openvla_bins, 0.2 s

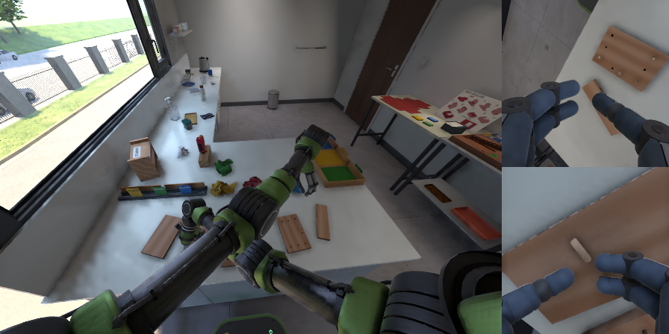R -266 376 804, 0 73 69, 42 -62 66, 18, tips 0 -18 130, 12 17 131, -12 17 131. L 229 100 700, 18 94 27, -50 -15 85, 13, tips 0 16 145, 12 -14 147, -12 -14 147. Base. Head -6 43. Camera 1688, 0 -73 -69

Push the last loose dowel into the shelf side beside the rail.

127 134 134 128 127 127 37 128 128 128 128 128 128 128 128 128 128 128 128 128 128 128 26 128 128 128 128 128 128 128 128 128 128 128 128 128 128
